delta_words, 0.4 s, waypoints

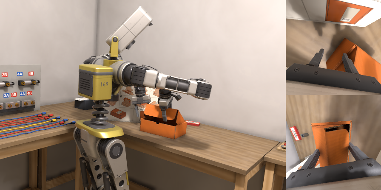R 174 413 1767, 19 93 31, -35 36 -87, 92. L 34 457 1912, 20 98 -7, 96 -21 -17, 60. Base. Camera 538, 1 17 99, 100 -7 0

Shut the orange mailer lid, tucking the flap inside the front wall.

R right 8 down 11 away 8 tipnear 2 tipleft 1 close 12 L left 1 down 4 tipleft 1 close 1 B500500500
